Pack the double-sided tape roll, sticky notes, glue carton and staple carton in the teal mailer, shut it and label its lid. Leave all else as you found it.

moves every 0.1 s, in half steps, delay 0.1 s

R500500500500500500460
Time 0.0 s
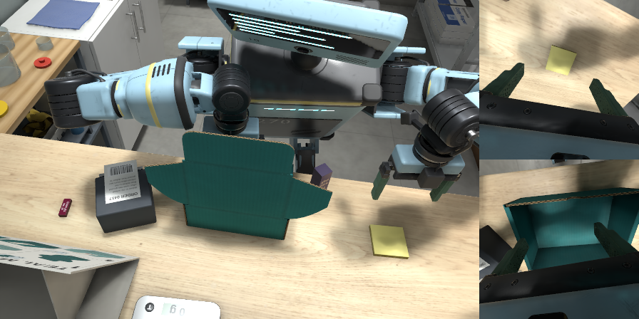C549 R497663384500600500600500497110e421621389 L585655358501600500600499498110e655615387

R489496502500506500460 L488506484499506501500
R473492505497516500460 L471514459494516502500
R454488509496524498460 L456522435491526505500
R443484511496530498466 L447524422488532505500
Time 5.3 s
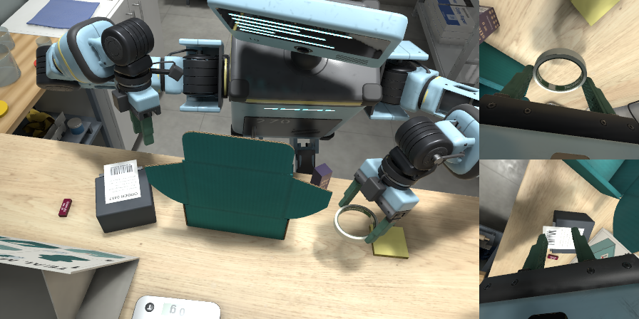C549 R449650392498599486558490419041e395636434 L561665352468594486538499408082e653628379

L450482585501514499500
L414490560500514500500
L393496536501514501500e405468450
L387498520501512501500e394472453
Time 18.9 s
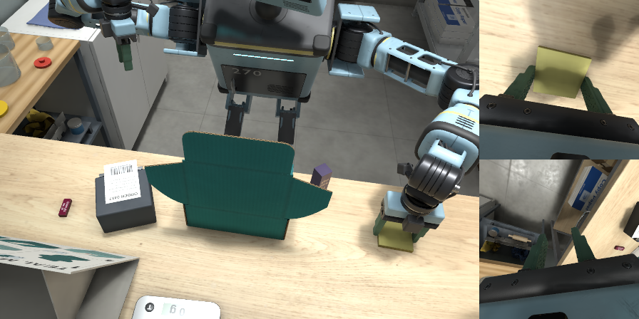C549 R427650458497599487547490412041e378635507 L591691355500600500598500480075e633635421

L491432502
L468412507e479458494
L443414514e468454491
L422420518e460456488
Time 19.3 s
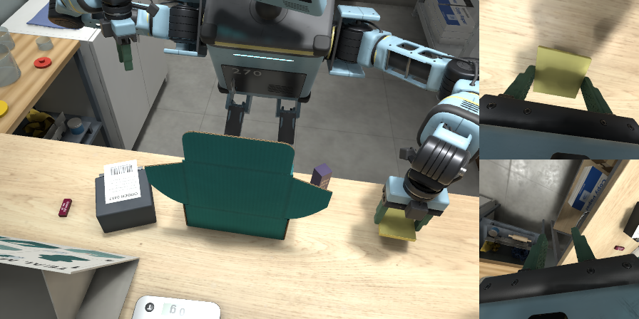C549 R427650458496599487547490412041e378635507 L587677357500600500598500480075e632631421

L412434522501498501500
L404450524
L395466526
L391480527e436476479
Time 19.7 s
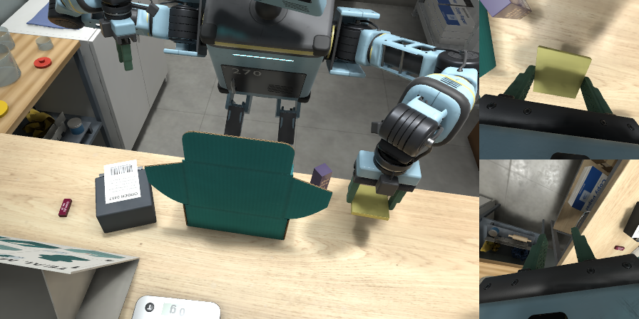C549 R427649458496599487547490412041e378635507 L567664361500600500598500481075e622623417

L389490526500498500500
L389494526
L391498527
L391500527e424490487
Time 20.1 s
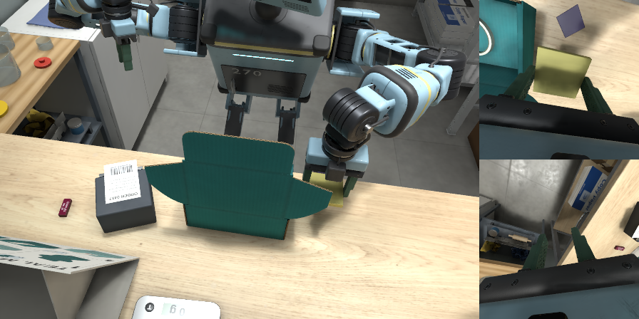C549 R427650458496599487547490412041e378635507 L546662367500600500598500482075e608619413

L388500527e418488492
L388498527499498501500e415492495
L391500527e409494497
L392500526
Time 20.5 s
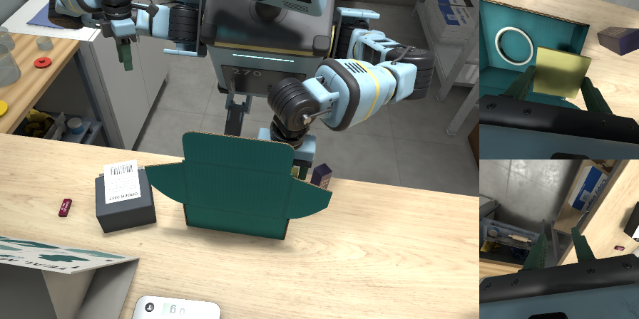C549 R427650458496599487547490412041e378636507 L523662373500600500598500483075e590617411

L392500526
L408500523500498500500
L430500517
L461500510
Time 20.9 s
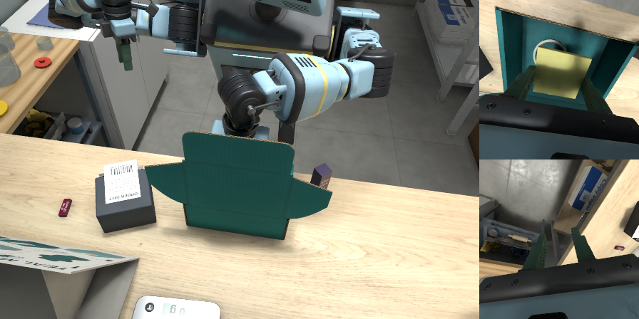C549 R427650458496599487547490412041e378635507 L500662378500600500599500483075e570618412

hold
hold
hold
hold
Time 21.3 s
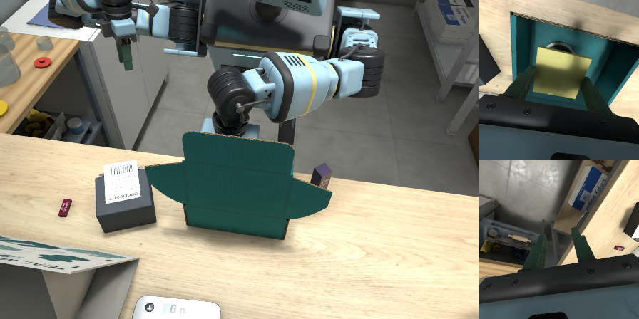C549 R427650458496599487547490412041e378635507 L496662380500600500599500484075e565618413

hold
L495528494e496508498
L489556488500502500500e492524494
L489576488e492538488
L494580490e501538489
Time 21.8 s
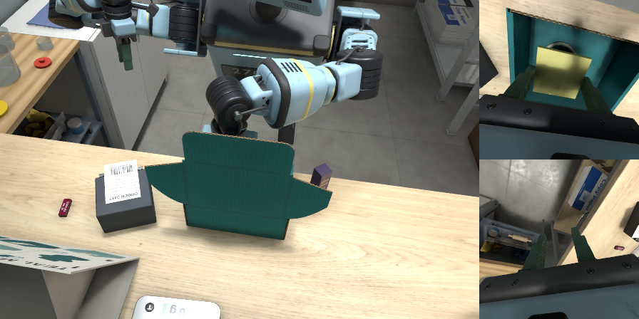C549 R427649458497599487547490412041e378635507 L494667379500600500599500483075e564620412

L498570494
L500552494
L500542497
L500534500
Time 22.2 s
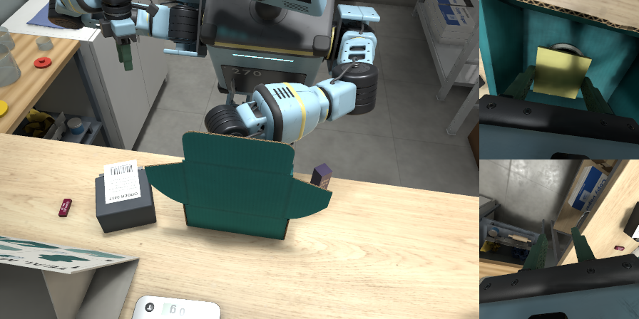C549 R427650458497599487547490412041e378636507 L494681377500600500599500483075e564628410

L500520500
hold
hold
L500500500500500500510
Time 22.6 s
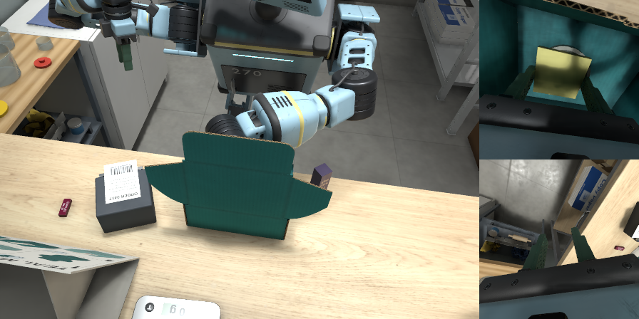C549 R427650458497599487547490412041e378636507 L494687377500600500599500483075e564630409

L500500500500500500509
hold
hold
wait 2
L500466500
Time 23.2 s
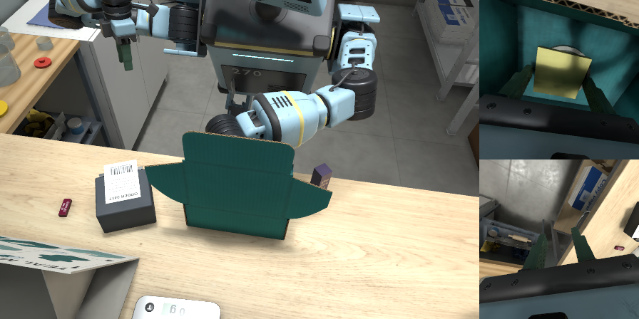C549 R427650458497599487547490412041e378636507 L494687377500600500599500483084e564630409

L500430500
L500402500e492448518
L505398503499502501487
L531414508493508507500
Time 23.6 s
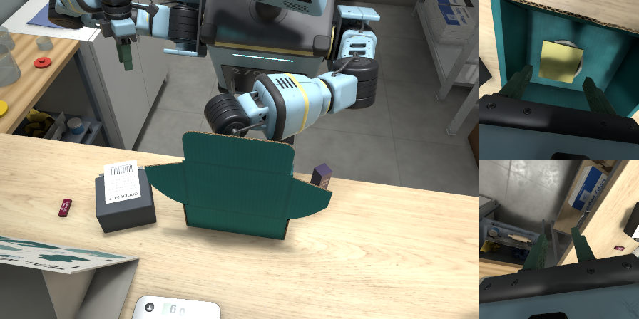C549 R427650458496599487547490412041e378635507 L494674377500600500599500483084e563624411

L557438511484516512500
L577462515476522516500
L583478518475524517500e639478503
L581486519476524516500
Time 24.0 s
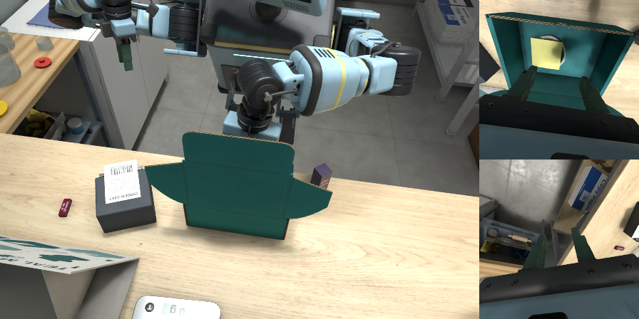C549 R427650458497599487547490412041e378636507 L506659380490599487595506470071e581615411

L580486518476524516500
L578486519476524516500
L581486519476524516500
L580488520476524516500
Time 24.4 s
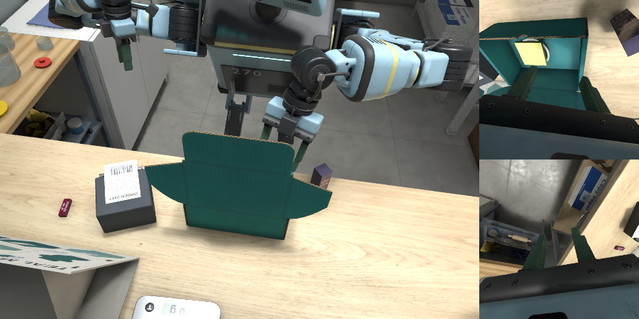C549 R427650458497599487547490412041e378636507 L524656383475593472587510452071e610615415

L578490519476524516500e617532551
L578496519476524516500e613538561
L575502519475524517500
L573512519474524515500
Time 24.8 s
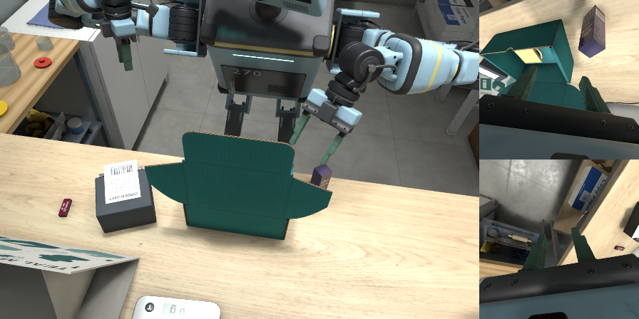C549 R427650458497599487547490412041e378636507 L540655388458582462576509435071e635623426

L570520516475524514500
L564538515476524516500
L557550513476524516500
L547550511479520513500
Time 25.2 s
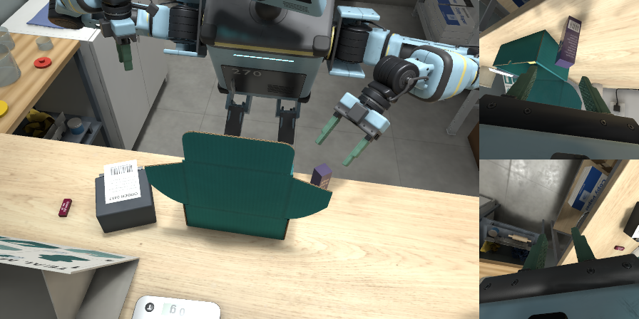C549 R427650458497599487547490412041e378636507 L555661391441568457562504421071e655636443

L536540508484516509500
L520524504491508505500
hold
hold
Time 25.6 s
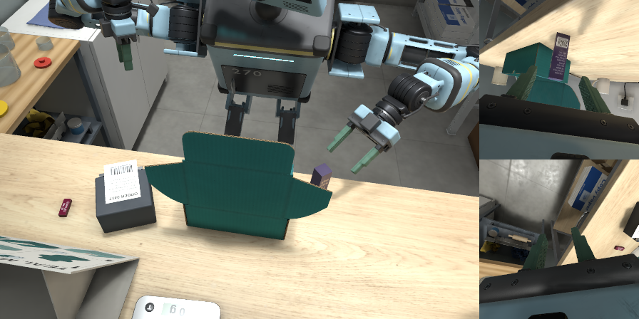C549 R427649458497599487547490412041e378636507 L561667393433560457554500416071e663644458

hold
hold
L479512489500502500500
L459526478500504500474
L453532475
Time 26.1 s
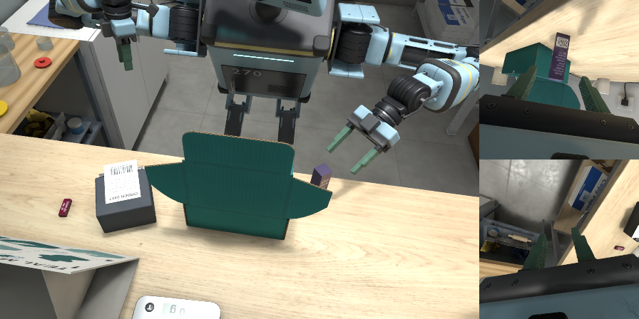C549 R427649458496599487547490412041e378636507 L560668392432560457554500416071e662644456

L460530476
L466526480e478496460
L471524483500500500500
L482514489
